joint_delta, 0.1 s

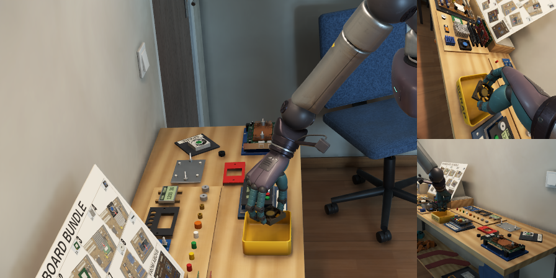R joints -66 67 -39 108 -43 -41 60, 450 305 897, 0 0 -100, 68 73 0, 45, tips 15 17 124, 24 77 125, 6 77 125, -10 43 56, -22 42 51. Torso joints 837. Base. Camera 335 1633 1756, 16 -88 -44, -99 -14 -8

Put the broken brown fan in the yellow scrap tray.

R505509501493503496497485t501513498i499493499m500493499r500499500l501500500 B500500500
